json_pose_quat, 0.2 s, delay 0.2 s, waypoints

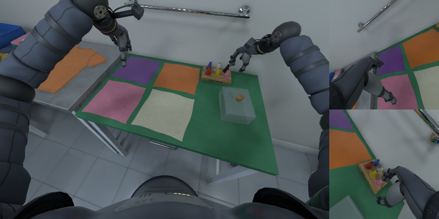R 659 -374 892, 0 -1 -100, 98 19 0, 52, tips 15 13 125, 24 80 125, 6 81 125, -10 41 66, -22 40 59. L 600 146 994, 0 0 -100, -100 0 0, 96, tips 15 12 123, 21 -106 124, 4 -106 125, -13 -107 122, -28 -104 102. Base. Head -1 54. Camera 124 -1 1269, 59 -1 -81, -2 -100 0
{"right": {"position": [0.659, -0.374, 0.892], "rotation": [0.002, 0.635, 0.772, -0.002], "gripper": 0.052, "thumb": [0.015, 0.013, 0.125], "index": [0.024, 0.080, 0.125], "middle": [0.006, 0.081, 0.125], "ring": [-0.010, 0.041, 0.066], "little": [-0.022, 0.040, 0.059]}, "left": {"position": [0.600, 0.146, 0.994], "rotation": [0.001, 0.707, -0.707, 0.000], "gripper": 0.096, "thumb": [0.015, 0.012, 0.123], "index": [0.021, -0.106, 0.124], "middle": [0.004, -0.106, 0.125], "ring": [-0.013, -0.107, 0.122], "little": [-0.028, -0.104, 0.102]}, "base": [0.000, 0.000, 0.000], "head": [-0.017, 0.940]}

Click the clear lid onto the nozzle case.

{"right": {"position": [0.613, -0.369, 0.895], "rotation": [-0.001, 0.514, 0.858, -0.002], "ring": [-0.010, 0.040, 0.065]}, "base": [0.000, 0.000, 0.001]}
